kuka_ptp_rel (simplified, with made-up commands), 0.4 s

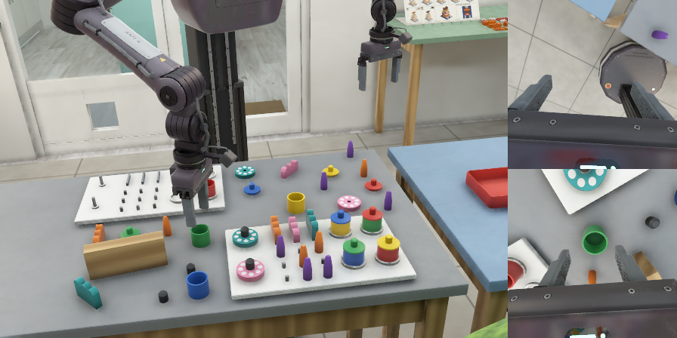R joints 82 52 -112 84 -61 -2 78, 488 -326 77, 0 0 -100, 70 -72 0, 62. L joints -4 104 -23 134 -60 -8 130, 283 349 173, 0 0 -100, 0 -100 0, 110. Torso joints 816. Base. Camera 1392 -647 686, -78 40 -47, 48 87 -5

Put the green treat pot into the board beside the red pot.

R: PTP_REL {A1 -0.54, A2 -0.87, A3 -0.08, A4 -1.80, A5 0.51, A6 0.50, A7 -0.73}
L: PTP_REL {A1 -0.05, A2 -0.10, A3 0.10, A4 -0.04, A5 -0.11, A6 -0.02, A7 0.00}
